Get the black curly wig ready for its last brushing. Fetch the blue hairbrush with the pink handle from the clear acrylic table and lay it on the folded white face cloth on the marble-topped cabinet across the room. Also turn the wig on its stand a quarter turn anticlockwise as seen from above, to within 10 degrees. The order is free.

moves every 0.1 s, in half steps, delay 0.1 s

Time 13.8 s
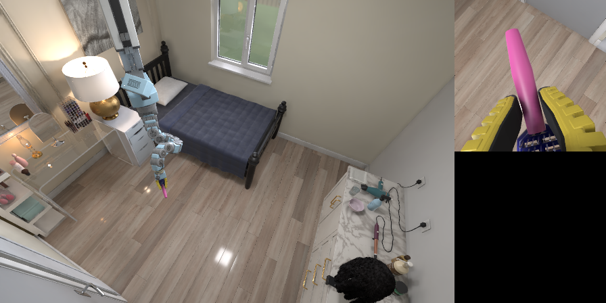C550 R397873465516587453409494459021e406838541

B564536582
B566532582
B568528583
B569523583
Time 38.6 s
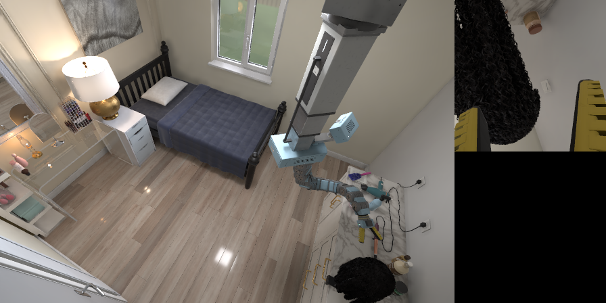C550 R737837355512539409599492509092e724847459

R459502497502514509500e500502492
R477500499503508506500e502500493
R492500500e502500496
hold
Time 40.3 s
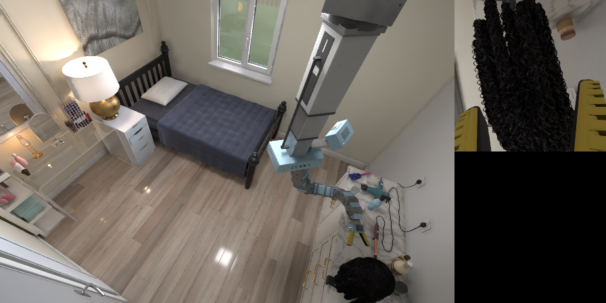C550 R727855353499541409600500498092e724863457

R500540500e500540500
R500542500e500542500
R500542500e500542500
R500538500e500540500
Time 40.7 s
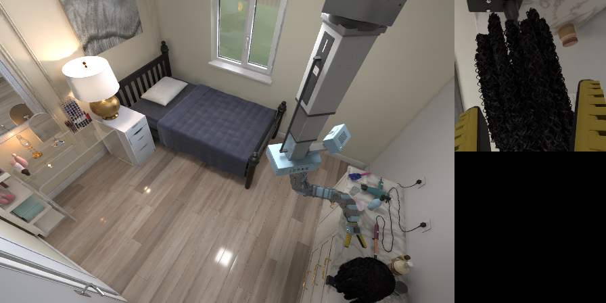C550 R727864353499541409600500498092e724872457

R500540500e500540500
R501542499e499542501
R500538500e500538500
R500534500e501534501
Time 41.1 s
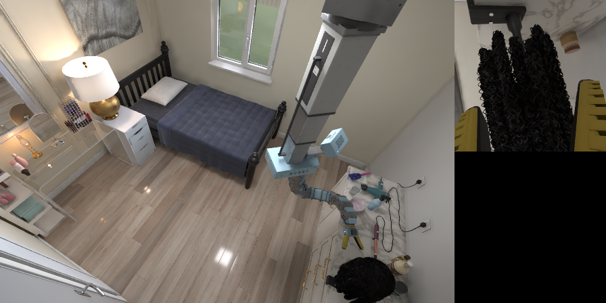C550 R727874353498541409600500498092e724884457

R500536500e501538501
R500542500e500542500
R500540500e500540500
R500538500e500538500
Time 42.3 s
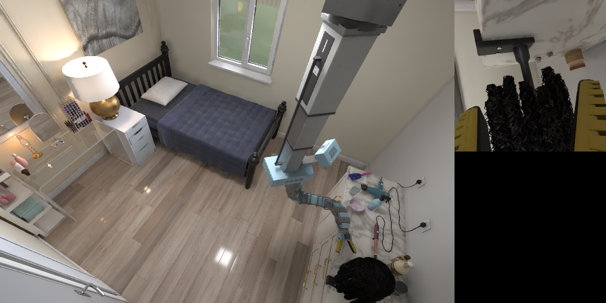C550 R727895353499541409600500498092e724905456

hold
hold
hold
R503494489496506501500
R508484479489512502500
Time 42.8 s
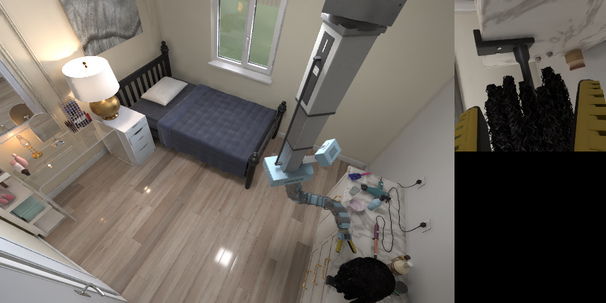C550 R727895353499541409600500498092e724905456

R513472467483516505500
R513466461480522505500
R518464457477524504500
R518460457476522506500
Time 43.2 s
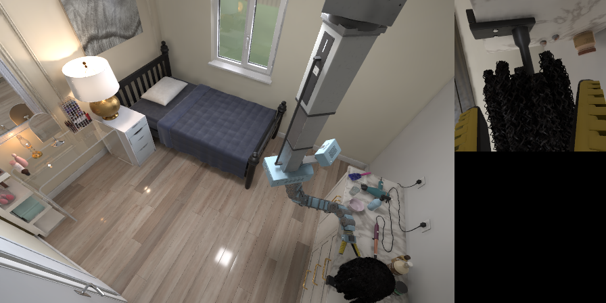C550 R730889345482528406598502482092e727910444

R516462458477522504500
R516464456477524504500
R514462450477522504500
R506464444480520505500
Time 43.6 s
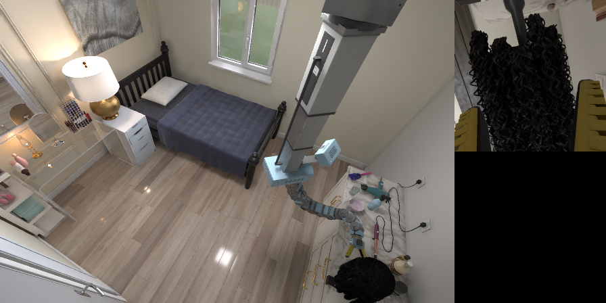C550 R733882337466512407594502466092e730911433

R492474437484514503500
R479486432491506502500
R471494435
R469498439
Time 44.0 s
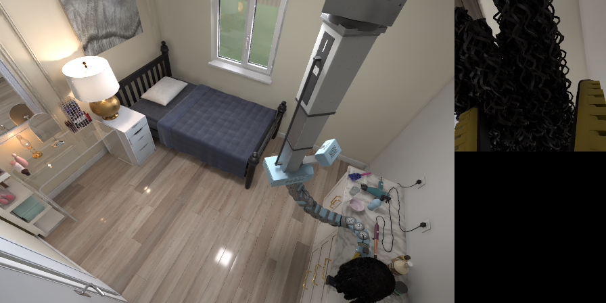C550 R732876323454500411589500454092e731907418

R476502449
R480502456500498500500
R483500464
R483498469
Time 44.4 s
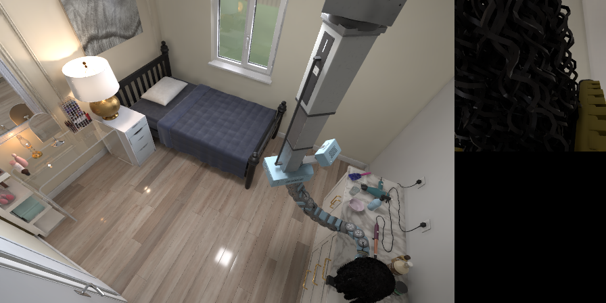C550 R726876311454500411589500454092e727905409

R487498474
R490498477
R492498483
R495498486500498500460
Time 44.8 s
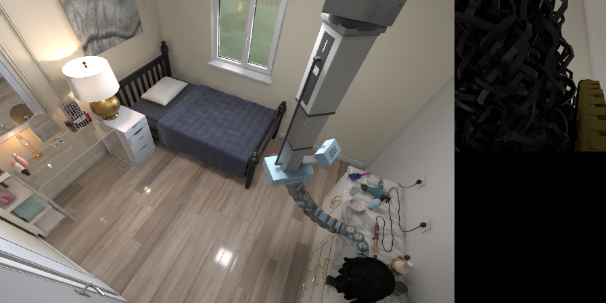C550 R723876306454500411589500454091e724904405

R496498487500498500460
R498498489500500500460
R501498489500500500460
R501498489499498499490
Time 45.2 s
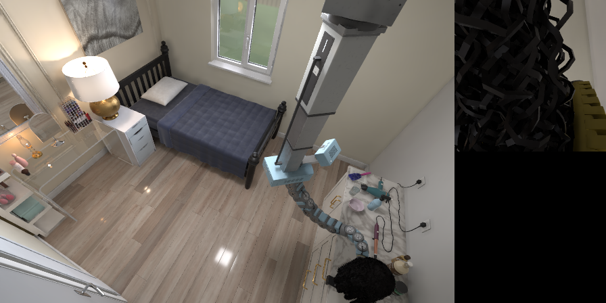C550 R722876305454500411589500454081e724904404

R501498489499498499490
R501498489499498499490
hold
hold
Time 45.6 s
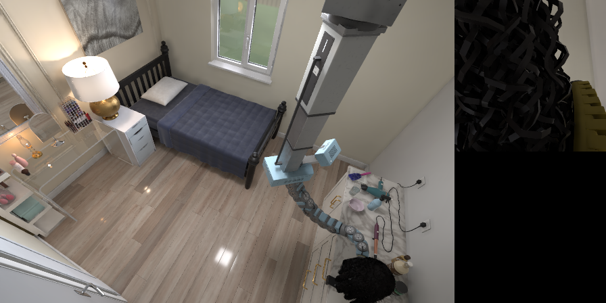C550 R722876305454500411589500454080e724904404

hold
hold
hold
hold
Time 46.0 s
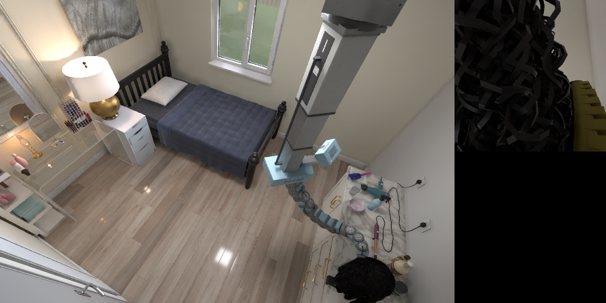C550 R722876305454500411589500454080e724904404

hold
hold
hold
hold
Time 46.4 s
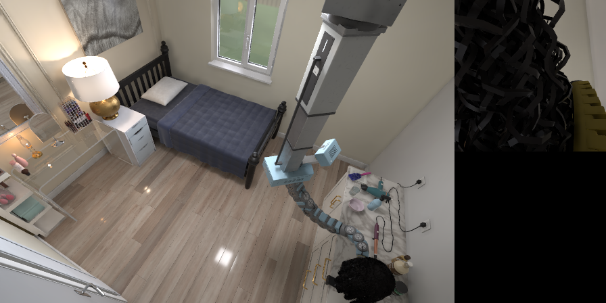C550 R722876305454500411589500454080e724904404

hold
hold
hold
hold
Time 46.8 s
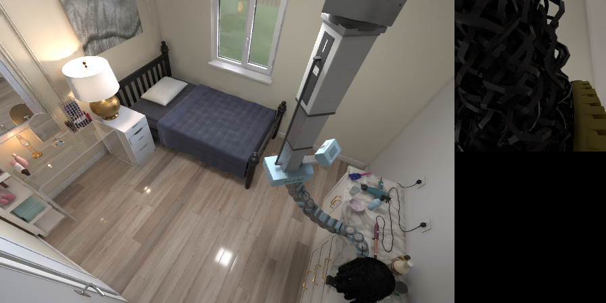C550 R722876305454500411589500454080e724904404

hold
hold
hold
hold
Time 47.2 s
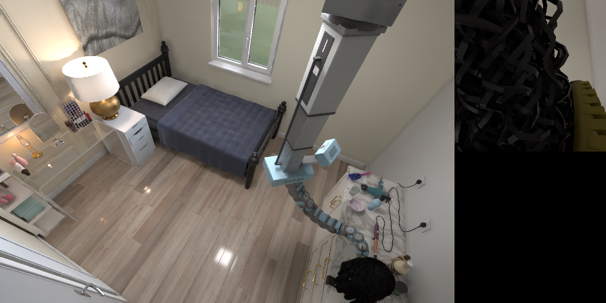C550 R722876305454500411589500454080e724904404

hold
hold
hold
R501498489500496500500
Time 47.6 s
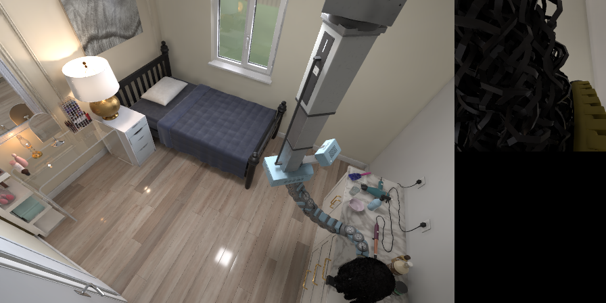C550 R722876305454500411589500454080e724904404

R501498489500490500500
R501498489499482499500
R499498487499476499500
R499498487500474500500
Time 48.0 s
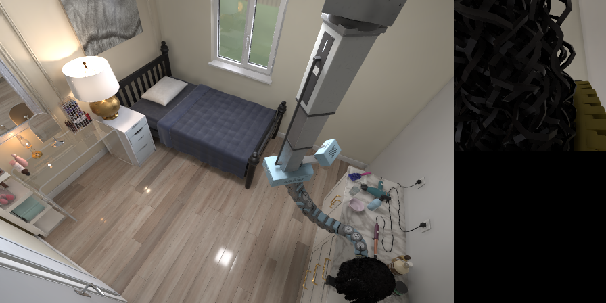C550 R722876305460500408592500460081e722906405

R499498487500472500500
R499498487500472500500
R499498487499470501500
R499498487499470501500
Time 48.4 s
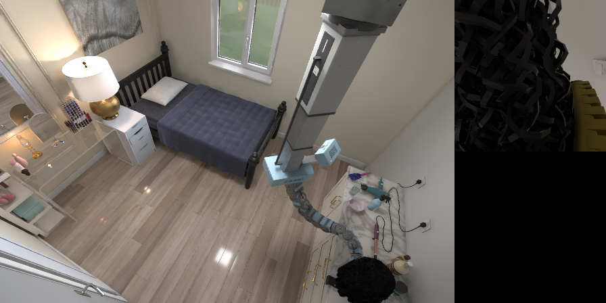C550 R722876306482500402598500482080e712912409

R499498487500474500500
R499498487500476500500
R499498487500474500500
R499498487500476500500
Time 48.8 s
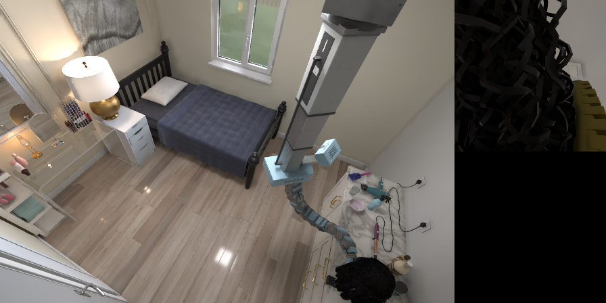C550 R722876306500500400600500500080e708914411

R498498486500476500500
R498498486500476500500
R498498486500476500500
R498498486500476500500
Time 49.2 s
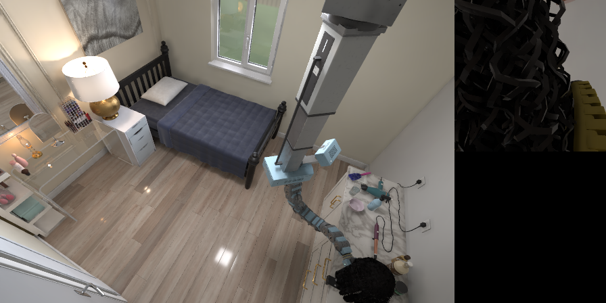C550 R722876306519500402598500519080e702914410

R498498486500476500500
R498498486500474500500
R498498486500474500500
R497498484500476500500
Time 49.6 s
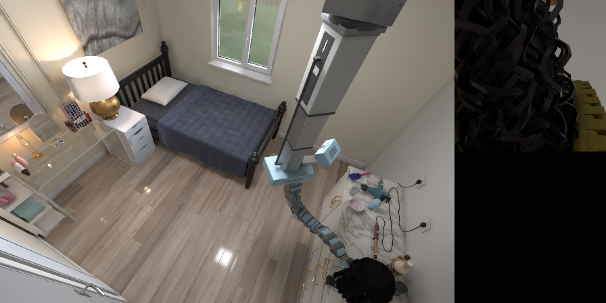C550 R722876306540500408592500540080e689916404

R497498484499474501500
R498498483500472503500
R498498483500472503500
R498498483500472503500
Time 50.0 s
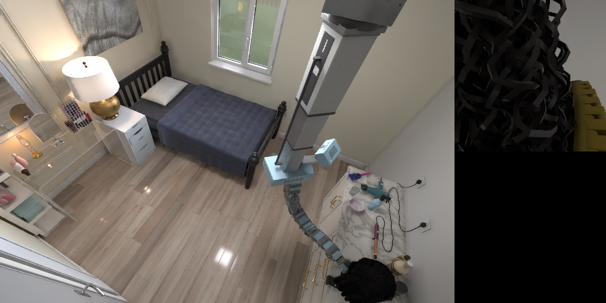C550 R722876306556500417583500556080e681917399

R498498483500472503500
R498500483500470503500
R500500482500470503500
R500500482500472503500
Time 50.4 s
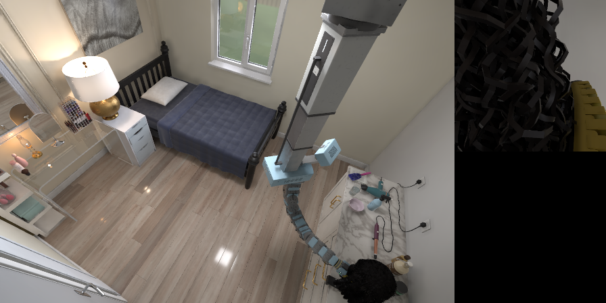C550 R722876305575500434566499575080e667914388

R500500482500476503500
R499498484499480501500
R501498489499484501500
R501498489499488501500
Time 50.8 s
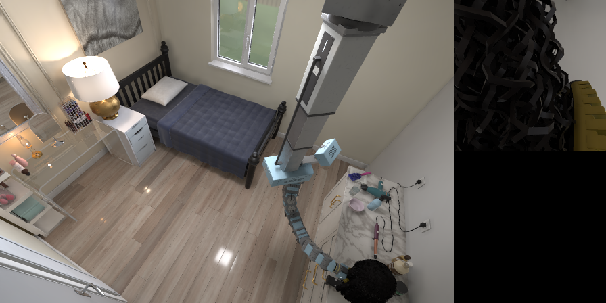C550 R722876305585500448552499585080e661911383

hold
hold
hold
hold
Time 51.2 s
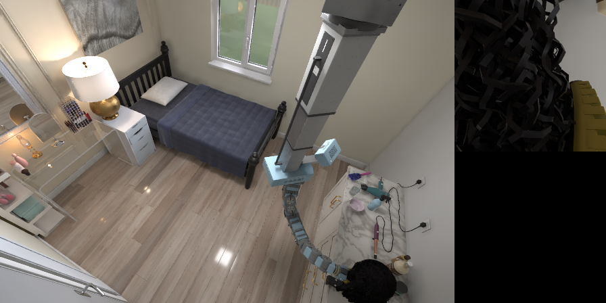C550 R722876305588500453547499588080e658910381

hold
hold
hold
hold
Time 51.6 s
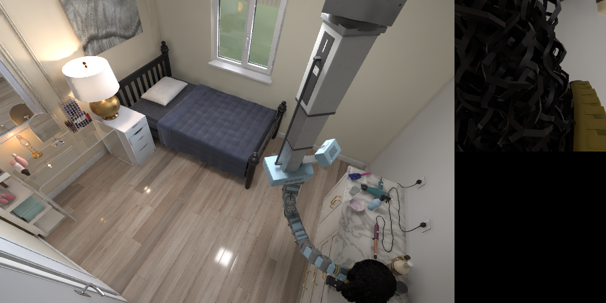C550 R722876305588500453547499588080e658910381

hold
R500498494500500500500
hold
hold
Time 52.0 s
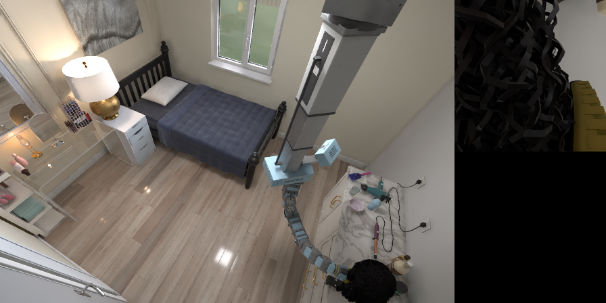C550 R722876305588500453547499588080e658910381

hold
R500498497
hold
hold
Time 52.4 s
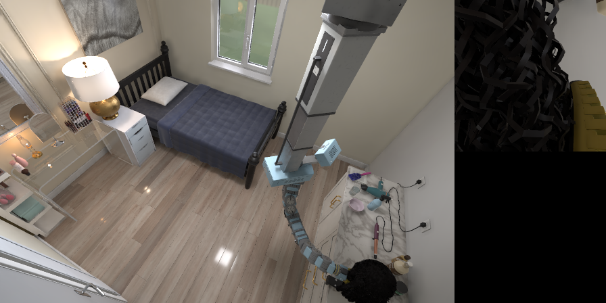C550 R722876305588500453547499588080e658911381

hold
hold
hold
hold
hold
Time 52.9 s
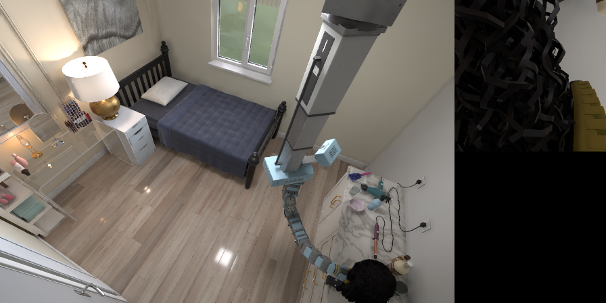C550 R722876305588500453547499588080e658911381

hold
R500500497500500500510
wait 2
R504498502
R497500506
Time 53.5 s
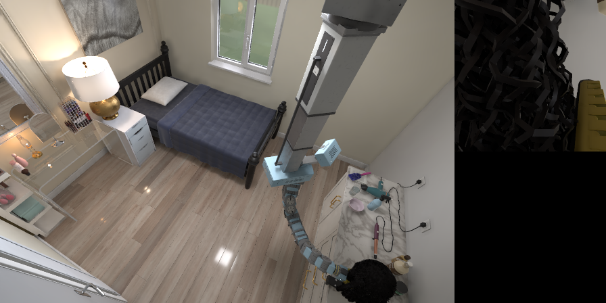C550 R722876305588500453547499588092e658910381

R480500507499500501500
R464500511
R451498520
R440498530
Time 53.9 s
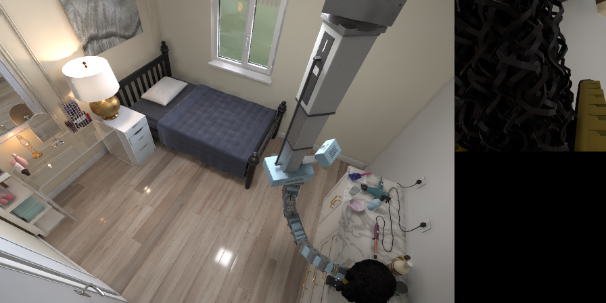C550 R717876307588500452548500588092e656911382

R427500539
R417500545
R411498545
R413500547
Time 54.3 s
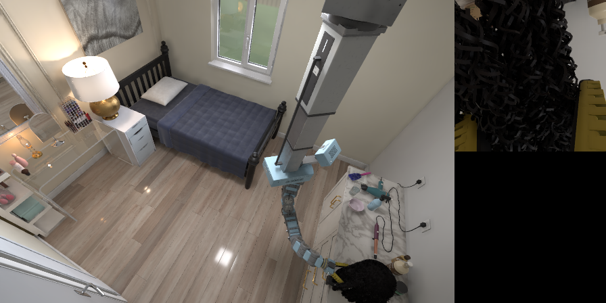C550 R701876315588500452548500588092e647915388

R416498544
R426500537
R443498527
R462498518e459504505
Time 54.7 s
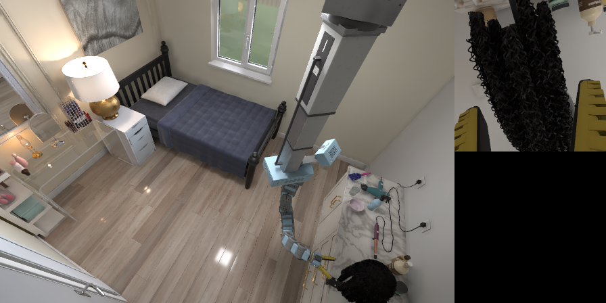C550 R682876325588500452548500588092e633919394

R484500509e472504501
hold
hold
R500500500
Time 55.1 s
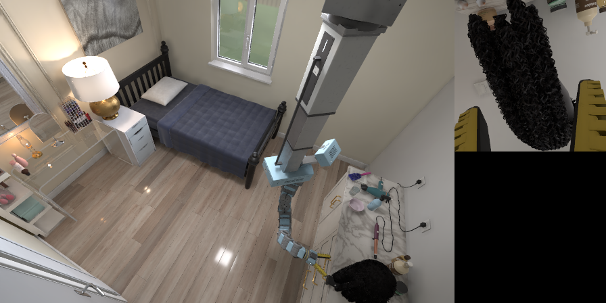C550 R678876327588500452548500588092e630919394

hold
hold
R499500499
hold
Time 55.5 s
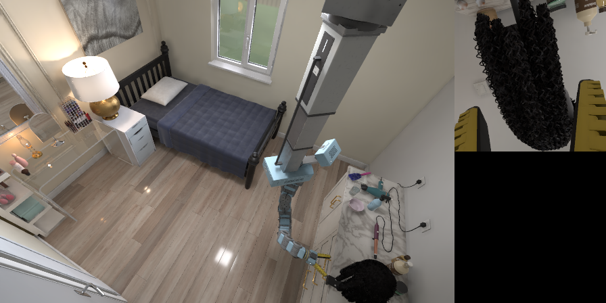C550 R678876327588500453547500588092e630919394

hold
hold
hold
hold
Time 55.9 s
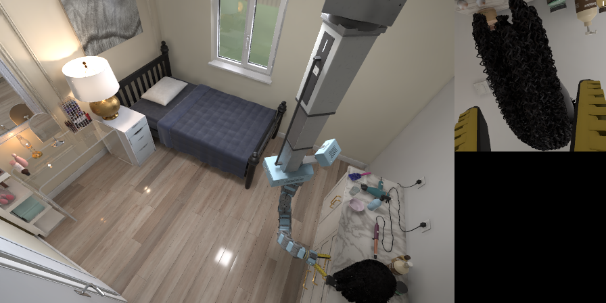C550 R678876327588500453547500588092e630919394

hold
hold
hold
hold
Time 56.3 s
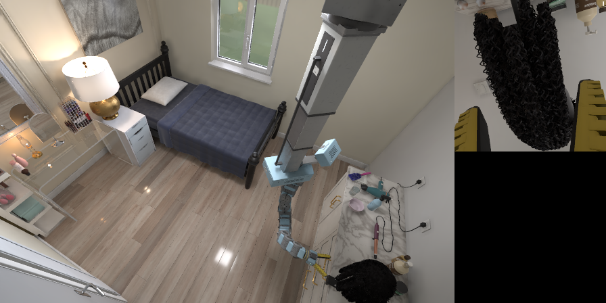C550 R678876327588500453547500588092e630919394

hold
hold
hold
hold
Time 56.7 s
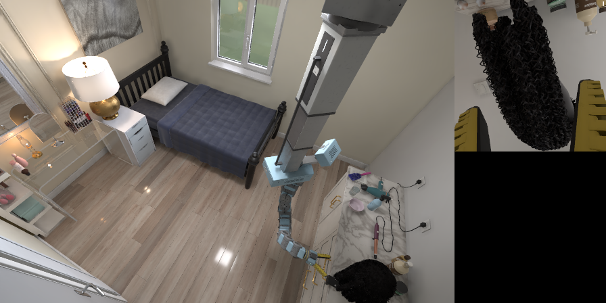C550 R678876327588500453547500588092e630919394

hold
hold
hold
hold
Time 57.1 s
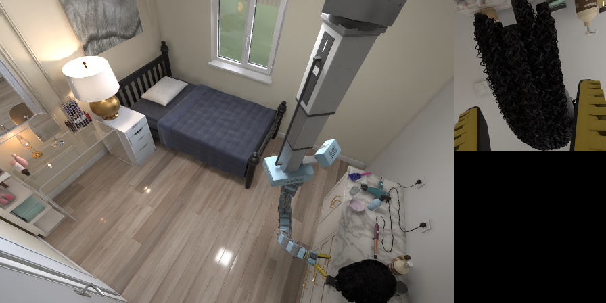C550 R678876327588500453547500588092e630919394

hold
hold
hold
hold
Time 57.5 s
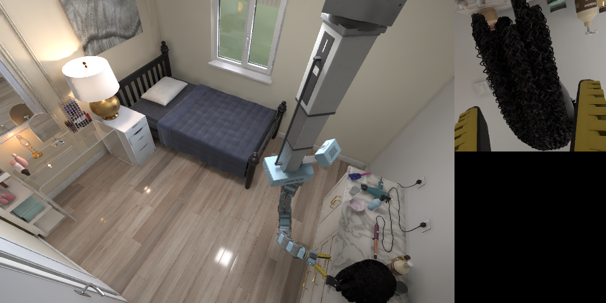C550 R678876327588500453547500588092e630919394

hold
hold
hold
hold
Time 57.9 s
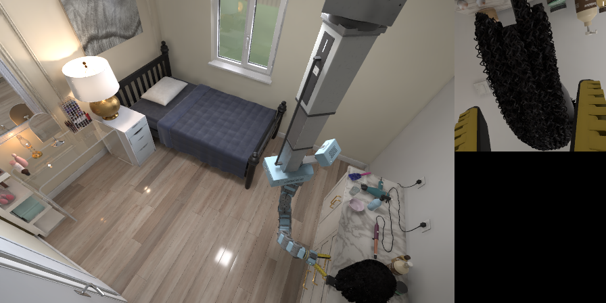C550 R678876327588500453547500588092e630919394

hold
hold
hold
hold
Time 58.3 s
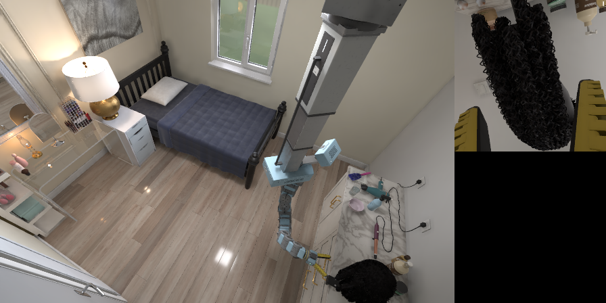C550 R678876327588500453547500588092e630919394

hold
hold
hold
hold
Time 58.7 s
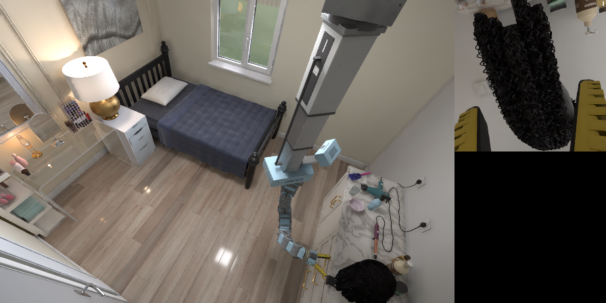C550 R678876327588500453547500588092e630919394

hold
hold
hold
hold
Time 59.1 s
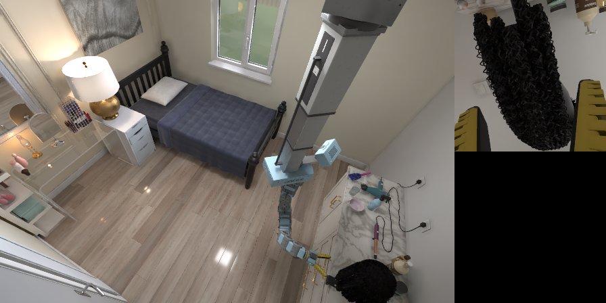C550 R678876327588500453547500588092e630919394

hold
hold
hold
hold
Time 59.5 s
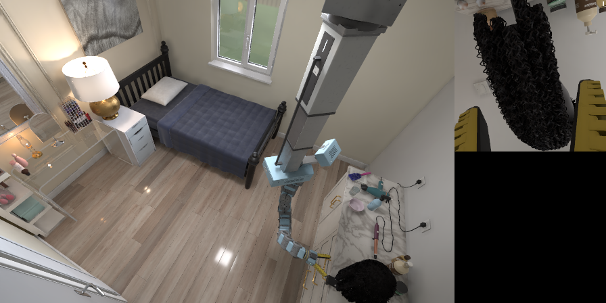C550 R678876327588500453547500588092e630919394

hold
hold
hold
hold
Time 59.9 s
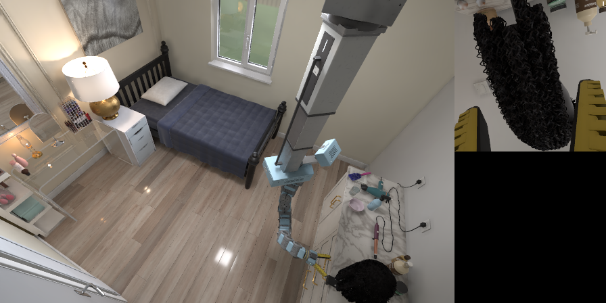C550 R678876327588500453547500588092e630919394

done
